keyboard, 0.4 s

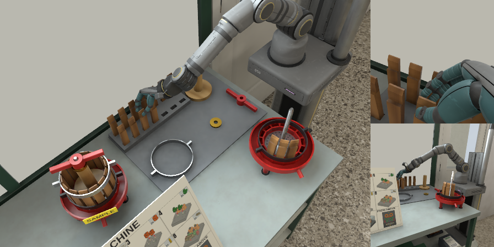R -204 901 728, -42 82 -39, -69 0 73, 13, tips 13 26 105, 20 52 106, 5 52 106. Base. Camera 1024, -5 80 59, 100 6 0

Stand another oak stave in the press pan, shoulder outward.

> f1 s1 x13 thumb 0 5 -1 index 0 -7 0 middle 0 -7 0
